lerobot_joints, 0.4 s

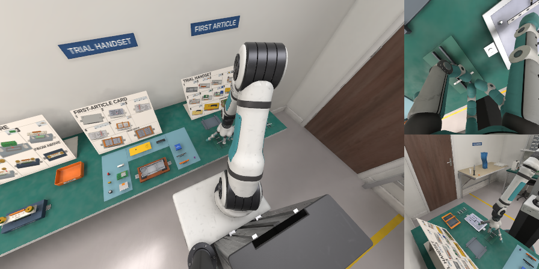R joints 27 28 128 -5 22 153, 417 -193 36, 1 -4 -100, -100 -6 -1, 12, tips 0 -14 133, 109 -35 133, 8 11 133, -8 11 133, -109 -35 133. Torso joints 681. Base. Camera 8 156 816, 52 -24 -82, -41 -91 0
{"j1.pos": 27.4, "j2.pos": 27.8, "j3.pos": 128.4, "j4.pos": -4.5, "j5.pos": 22.3, "j6.pos": 153.4, "grip.pos": 7, "thumb_x.pos": 0.0, "thumb_y.pos": -13.8, "thumb_z.pos": 132.9, "index_x.pos": 109.1, "index_y.pos": -35.3, "index_z.pos": 132.7, "middle_x.pos": 8.2, "middle_y.pos": 11.0, "middle_z.pos": 133.0, "ring_x.pos": -8.2, "ring_y.pos": 11.5, "ring_z.pos": 133.1, "little_x.pos": -108.9, "little_y.pos": -35.3, "little_z.pos": 132.8, "t1.pos": 680.7, "forward.pos": 0.0, "left.pos": 0.0, "turn_left.pos": 0.0}

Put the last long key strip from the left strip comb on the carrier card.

{"j1.pos": 24.0, "j2.pos": 26.1, "j3.pos": 131.8, "j4.pos": -2.1, "j5.pos": 19.8, "j6.pos": 153.8, "grip.pos": 7, "thumb_x.pos": 0.0, "thumb_y.pos": -13.9, "thumb_z.pos": 133.1, "index_x.pos": 113.3, "index_y.pos": -36.9, "index_z.pos": 128.6, "middle_x.pos": 8.4, "middle_y.pos": 11.5, "middle_z.pos": 133.3, "ring_x.pos": -8.0, "ring_y.pos": 11.4, "ring_z.pos": 133.1, "little_x.pos": -111.8, "little_y.pos": -36.2, "little_z.pos": 130.0, "t1.pos": 680.7, "forward.pos": 0.0, "left.pos": 0.0, "turn_left.pos": 0.0}
